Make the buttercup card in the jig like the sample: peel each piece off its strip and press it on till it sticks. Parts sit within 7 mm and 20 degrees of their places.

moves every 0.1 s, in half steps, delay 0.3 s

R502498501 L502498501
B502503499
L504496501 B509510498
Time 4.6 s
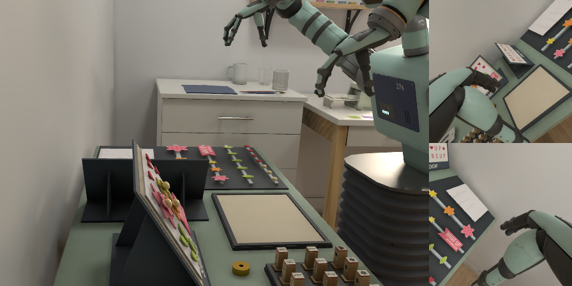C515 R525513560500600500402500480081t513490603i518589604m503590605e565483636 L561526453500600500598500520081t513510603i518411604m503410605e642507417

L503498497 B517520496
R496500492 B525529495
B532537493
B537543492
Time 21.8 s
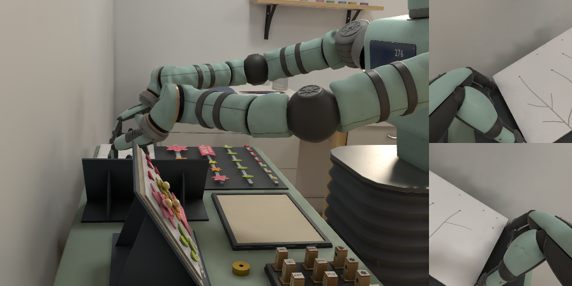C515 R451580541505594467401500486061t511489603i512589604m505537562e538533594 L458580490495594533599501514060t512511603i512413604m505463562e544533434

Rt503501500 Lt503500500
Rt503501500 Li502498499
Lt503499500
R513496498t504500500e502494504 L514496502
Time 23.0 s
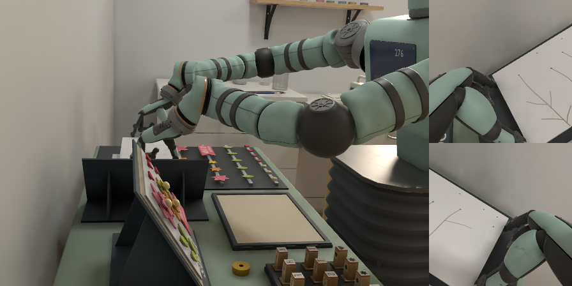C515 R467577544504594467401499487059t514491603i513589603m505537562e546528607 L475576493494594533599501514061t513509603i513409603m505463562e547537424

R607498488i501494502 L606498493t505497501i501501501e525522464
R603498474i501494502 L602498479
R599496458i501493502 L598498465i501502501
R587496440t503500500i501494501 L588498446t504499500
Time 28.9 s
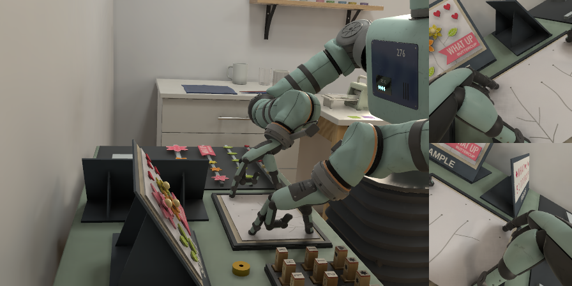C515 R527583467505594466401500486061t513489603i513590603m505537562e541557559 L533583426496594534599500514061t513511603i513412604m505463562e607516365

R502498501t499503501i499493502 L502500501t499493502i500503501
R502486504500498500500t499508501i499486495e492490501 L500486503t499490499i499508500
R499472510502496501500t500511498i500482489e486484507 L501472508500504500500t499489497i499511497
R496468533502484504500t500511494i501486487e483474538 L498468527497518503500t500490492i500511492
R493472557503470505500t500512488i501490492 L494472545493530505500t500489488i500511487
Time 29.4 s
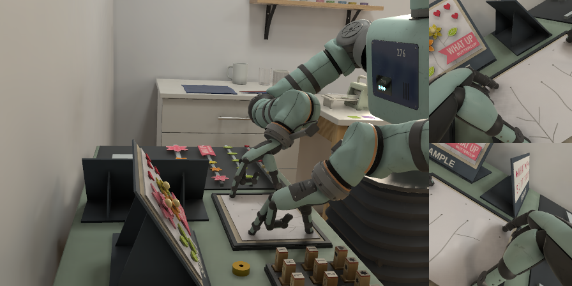C515 R527582467505594466401500486059t513490603i513587604m505537562e541557559 L533582426496594534599500514059t513509604i513412604m505463562e607516365

R492484572505464507500t500510488i501490497 L493482557492536506500t501489490i501510490
R490492573506462508500t501512492i501490500 L494492560492538506500t501488493i501510494
R490496573506462508500t501510496i501495500 L492496559493536505500t501490497i501510499
R490498573505462507500t501510499i501495500 L492496559493536505500i500505500
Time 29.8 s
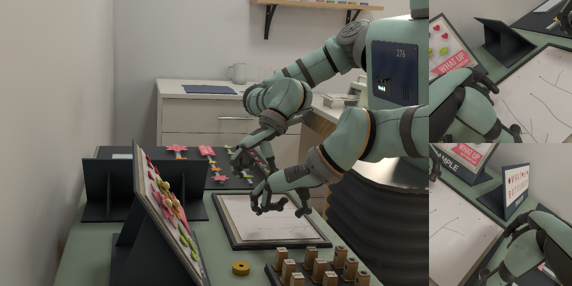C515 R525577476507595469404498470033t513506596i513567592m505537562e537551567 L532577433499595531600502498034t513493595i513429595m505463562e604515365

R490498573505464507500t500503500i500497500 L492496562492536506500t500497500i501505500
R490498573505464507500t500501500 L492496562492536506500t499500500i501504500e445514522
R492498574506462505500t500501500 L494496560493538505500t500501500
R490496573508462506500t500503500 L494496560495538506500t500498500i500502500
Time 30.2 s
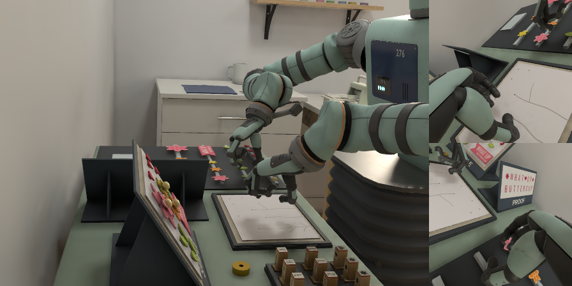C515 R523577492509597476417494444017t514518591i515558592m505537562e539543588 L530577446503597525595505470018t514482591i514439592m505463562e595520368

R490496573506462508500t500503499i501497499 L492498559495536506500t501496500
R490498573505462507500t501510496i502490495m500500498 L492498559493536505500t501493498i501507497m500500499
R490498573505462507500t500502499i500499499m499500500 L494496560492536506500t500499500i500501500m500501500
R490498573506462508500t500500501i499504501m500500501 L494496560492536506500t500497499i500503499m500500499
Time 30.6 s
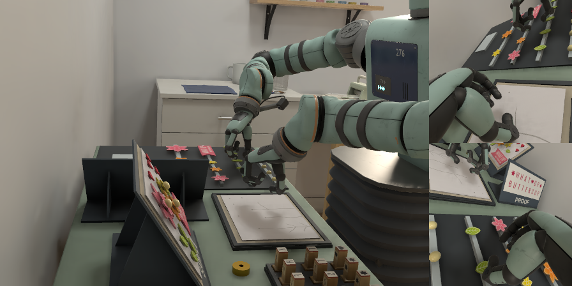C515 R520577511509598484439493421014t514520591i514556592m505537562e546527608 L527577460505598518581507441015t514480591i514443592m505463562e580524375

R492498572506462508500m500500501 L494496560493536505500t500501500i499497501m500500501
R492496572506464508500 L493496557493536505500
R492496572506464508500t500499500 L493496557495536506500t500501501
R492498572508462506500 L495496559495536506500
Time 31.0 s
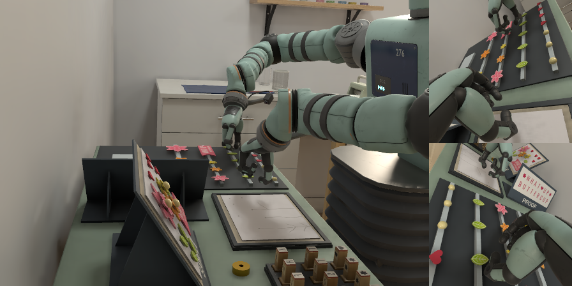C515 R517577527508599490464493407011t514523590i514556591m505537562e553516616 L525577473505599511561505421010t514477590i515446591m505464562e567525384

R493498570508460506500 L494496560492536506500
R493498570505462507500 L493498557492536506500
R494504563505464507500 L494504553495536506500
R496510551505466507500 L497510547495534506500
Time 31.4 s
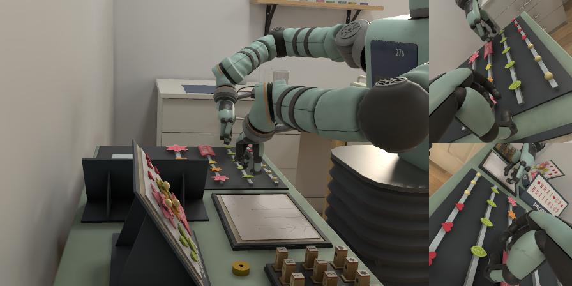C515 R515577541504600496487496401012t514522590i514557591m505537562e557513620 L523577484504600505540503408012t514478591i514444591m505464563e559525392

R498506527505480504500 L499508526496520505500
R501500508 L502500507
R503496497502498501500
L503496497500500500500
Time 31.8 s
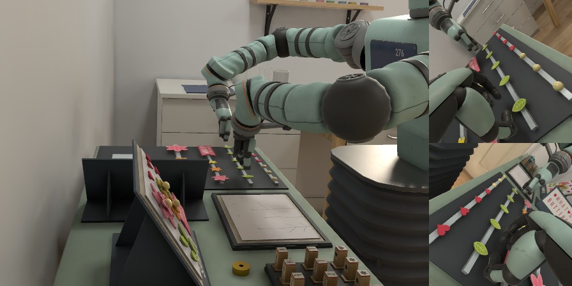C515 R513579554500600499514499401012t514522590i514557591m505537562e560513622 L522579496500600499514499401012t514478591i514444591m505464563e550526405

hold
hold
hold
R503496500
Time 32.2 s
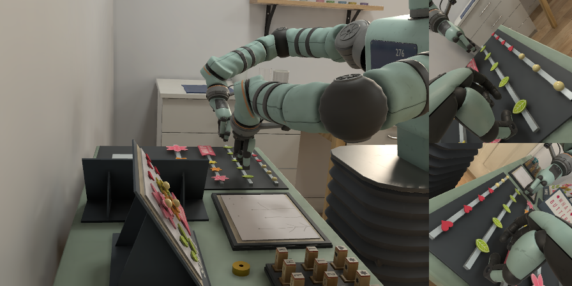C515 R513579554500600500515500401012t514522590i514557591m505537562e560513622 L522579495500600499514499401012t514478591i514444591m505464563e550525405

L503498497
L504498495
hold
hold
L501496498
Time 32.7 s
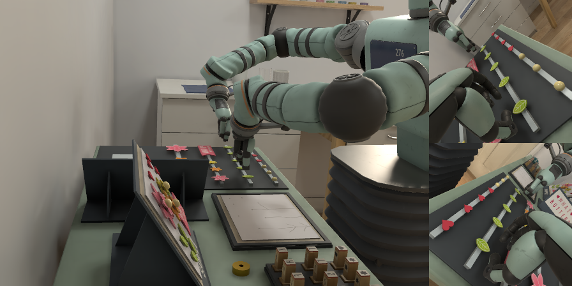C515 R513579554500600500515500401012t514522590i514557591m505537562e560513622 L522579496500600499514499401012t514478591i514444591m505464563e550525405

hold
L507504498
L518520497503500500500
L520526498
L511522499
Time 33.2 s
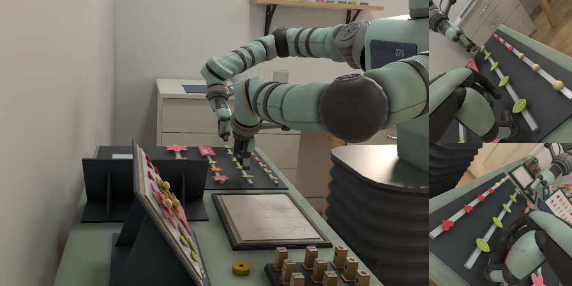C515 R513579554500600500515500401012t514522590i514557591m505537562e560513622 L522579495500600499514499401012t514478591i514444591m505464563e550525405

L504512498
hold
hold
hold
